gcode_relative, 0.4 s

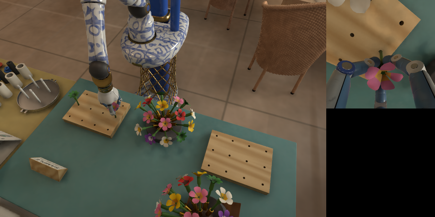R 524 50 89, 1 0 -100, -4 100 0, 8, tips 0 -10 145, 11 6 146, -12 7 146. Base. Camera 967 478 867, -55 -22 -81, -35 94 -1

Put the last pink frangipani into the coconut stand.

G91 G1 X-0.6 Y-0.1 Z21.9 A0.0 B0.0 C0.0 S0.0
